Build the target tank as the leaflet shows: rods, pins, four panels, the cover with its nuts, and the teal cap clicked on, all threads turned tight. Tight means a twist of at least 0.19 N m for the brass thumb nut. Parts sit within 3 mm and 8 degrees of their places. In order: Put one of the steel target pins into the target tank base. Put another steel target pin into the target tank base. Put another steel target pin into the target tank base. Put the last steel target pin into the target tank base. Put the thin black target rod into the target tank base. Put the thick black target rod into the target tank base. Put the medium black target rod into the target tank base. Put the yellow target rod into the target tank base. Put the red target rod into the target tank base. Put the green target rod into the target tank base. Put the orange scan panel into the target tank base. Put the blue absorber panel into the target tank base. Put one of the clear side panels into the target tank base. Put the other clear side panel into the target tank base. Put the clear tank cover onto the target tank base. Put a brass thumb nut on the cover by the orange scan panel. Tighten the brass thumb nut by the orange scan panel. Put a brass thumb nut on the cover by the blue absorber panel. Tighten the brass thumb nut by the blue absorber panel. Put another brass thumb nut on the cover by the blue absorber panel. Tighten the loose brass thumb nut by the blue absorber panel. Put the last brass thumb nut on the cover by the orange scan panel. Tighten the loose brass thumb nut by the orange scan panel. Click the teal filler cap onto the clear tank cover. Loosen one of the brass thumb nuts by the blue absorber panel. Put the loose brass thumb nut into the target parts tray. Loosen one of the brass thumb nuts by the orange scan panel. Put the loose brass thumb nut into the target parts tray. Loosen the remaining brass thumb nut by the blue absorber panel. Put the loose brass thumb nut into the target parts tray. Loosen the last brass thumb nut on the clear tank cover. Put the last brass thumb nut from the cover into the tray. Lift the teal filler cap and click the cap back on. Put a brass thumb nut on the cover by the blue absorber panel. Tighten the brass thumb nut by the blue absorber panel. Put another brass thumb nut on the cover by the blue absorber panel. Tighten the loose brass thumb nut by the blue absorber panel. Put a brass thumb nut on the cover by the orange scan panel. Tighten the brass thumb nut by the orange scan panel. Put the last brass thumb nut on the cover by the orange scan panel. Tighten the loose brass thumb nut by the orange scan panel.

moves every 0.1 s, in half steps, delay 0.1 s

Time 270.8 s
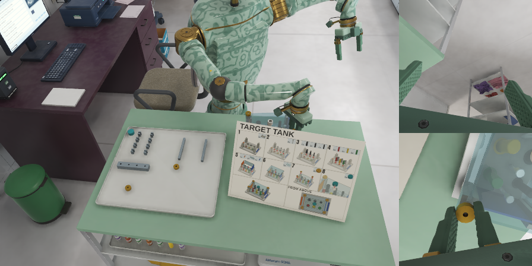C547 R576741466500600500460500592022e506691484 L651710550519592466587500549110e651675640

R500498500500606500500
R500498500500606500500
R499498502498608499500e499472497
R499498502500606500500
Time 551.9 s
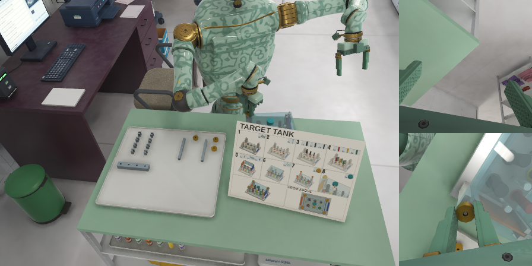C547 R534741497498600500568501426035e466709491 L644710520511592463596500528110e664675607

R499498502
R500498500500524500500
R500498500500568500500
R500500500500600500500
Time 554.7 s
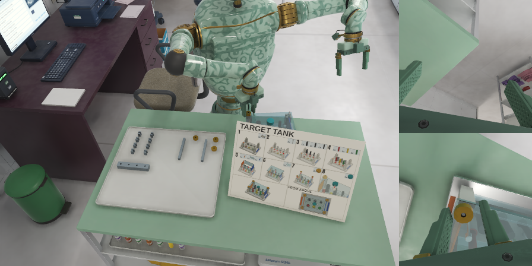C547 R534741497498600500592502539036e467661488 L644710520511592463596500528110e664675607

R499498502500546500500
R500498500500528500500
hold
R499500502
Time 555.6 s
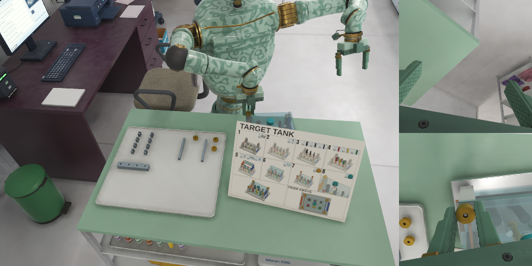C547 R533741497498600500600502509022e468657489 L643710520511592462596500528110e664675607

R502498501501488498500
R503498499501466498500
R501498498501450498500
R501498498501446498500
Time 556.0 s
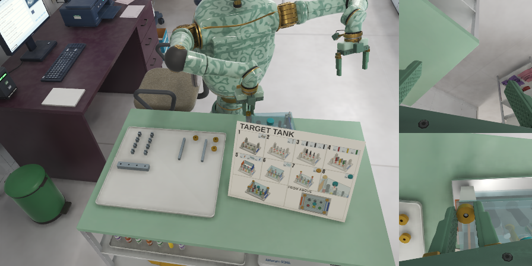C547 R533741497498600500598502520022e467658489 L644710520511592463596500528110e664675607

R501498498500434500500
R501498498500412500500
R503498499501398498500
R503498499499392497500
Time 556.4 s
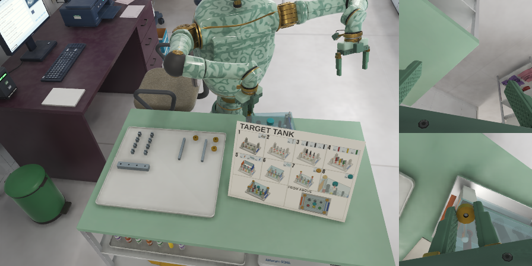C547 R533741497498600500575502566022e466663488 L644710520511592462596500528110e664675607

R503498499499390497500e490544493
R504498500501390498500
R504498502501392498500
R504498502501392498500
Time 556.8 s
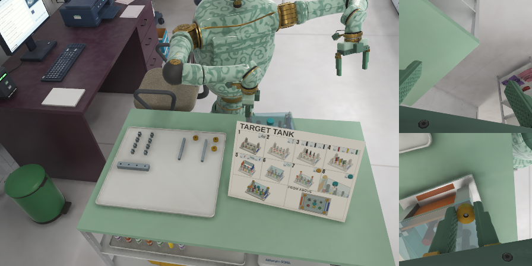C547 R533741497498600500505500600022e464671486 L643710520511592463596500528110e664675607

R504498502501390498500
R503498503501390498500
R503498503501392498500
R502498505501390498500
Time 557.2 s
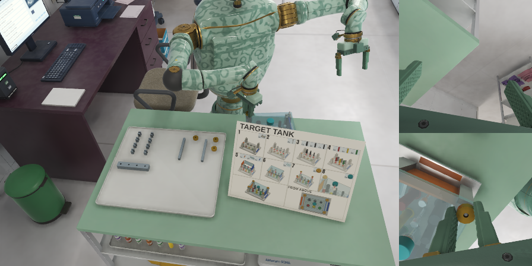C547 R533741496498600499432499573022e463678486 L644710520511592463596500528110e664675607

R502498505501390498500e499542502
R501498507503390499500
R501498507503392499500
R499498506503390499500
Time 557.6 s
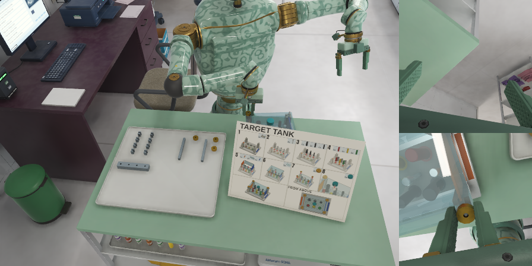C547 R533741496498600499400498501022e463686486 L644710520510592463596500528110e664675607

R499498506503390499500
R498498506503392499500e502542505
R498498506501390498500
R496498505500390500500
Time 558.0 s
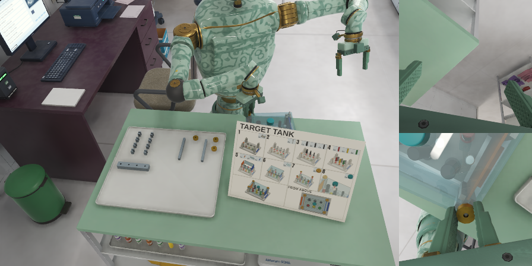C547 R534741497498600500430499429022e463694487 L644710520510592463596500528110e664675607

R496498505500390500500
R496498505502390501500e507538509
R495498502502394501500
R495498502500404500500
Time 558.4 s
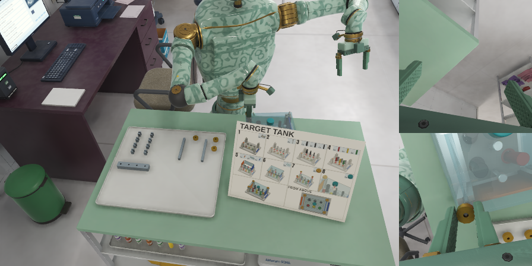C547 R534740497499600500503500400022e465702488 L644710520510592463596501528110e664675607

R495498502500430500500
R496498500500466500500
R496498500500490500500
hold
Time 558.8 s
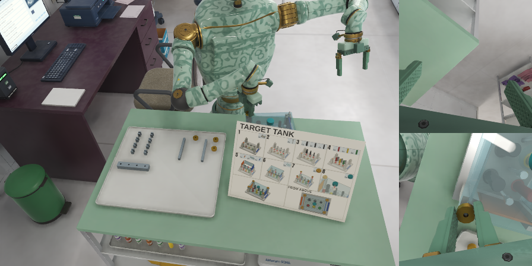C547 R534740497499600500551500414022e466706490 L644710520510592463596501528110e664675607

hold
R496498500500478500500
R496498500500458500500
R496498500500468500500
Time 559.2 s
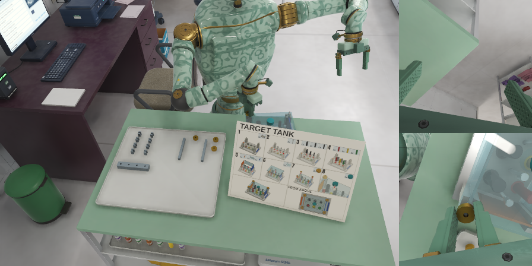C547 R534740497499600500556501417022e466707490 L644710520510592463596500528110e664675607

hold
hold
R496498498499498502514
hold
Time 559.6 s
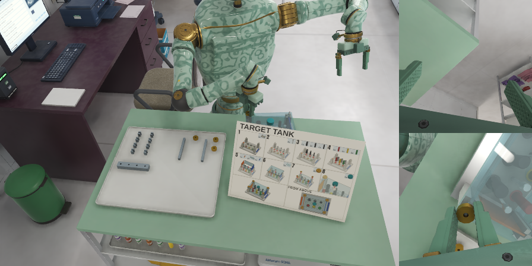C547 R534740498499600500567501426022e466708490 L644710520510592463596500528110e664675607

R497498501500500500500
hold
R500500500500508500500
R498500499500546500500e496492498
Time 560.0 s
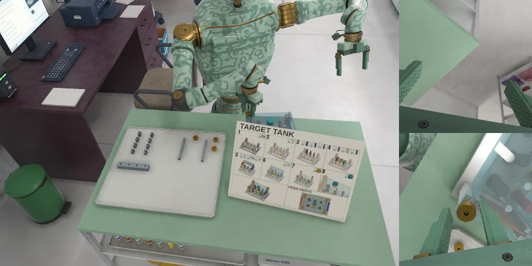C547 R534740497499600500567501426036e466708490 L644710520511592463596500528110e663675607

R498500499500588500500
R499498502500606500500
R501498503500610500500e493464491
R502498501500612500500
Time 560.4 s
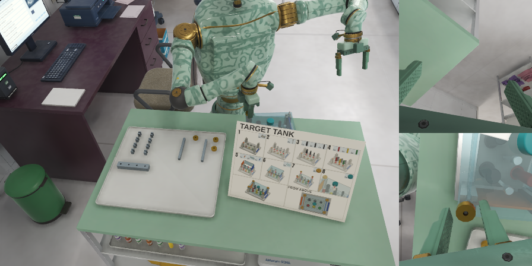C547 R533740497498600500520500402036e465703489 L644710520511592462596500528110e664675607

R500498500500610500500
R499498502500610500500
R499498502500610500500e496466494
R500498500500612500500
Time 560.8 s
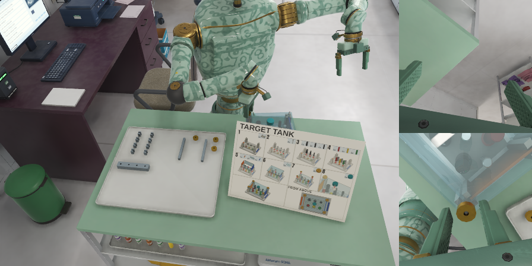C547 R534740497499600500441499419036e463695487 L644710520511592463596500528110e664675607

R500498500500612500500
R499498502500610500500
R499498502500610500500
R500500500500612500500e501468498
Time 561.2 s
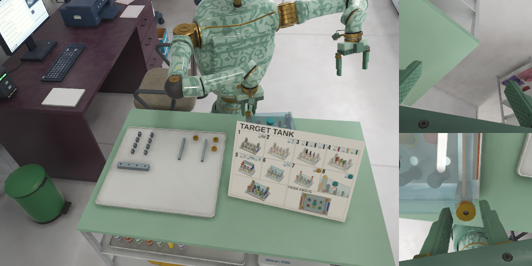C547 R534740497499600500401499489036e463687486 L644710520511592463596500528110e664675607

R500500500500610500500
R501498503502610501500
R501498503502612501500
R499498502500612500500
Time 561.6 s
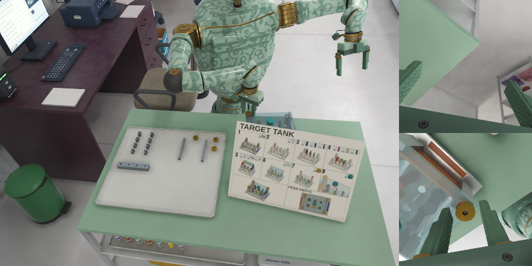C547 R534740497499600500425499566036e463679486 L644710520511592463596500528110e664675607

R499498502500610500500e506470502
R499498502500610500500
R500500500502610501500
R500500500502610501500
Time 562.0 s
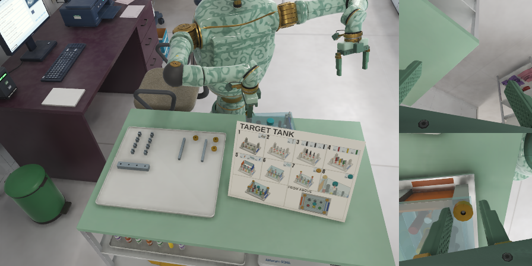C547 R534740497499600500499500600036e464672486 L644710520511592463596500528110e664675607

R499500502500610500500
R499498502500606500500
R499498502500602500500
R500498500500590500500
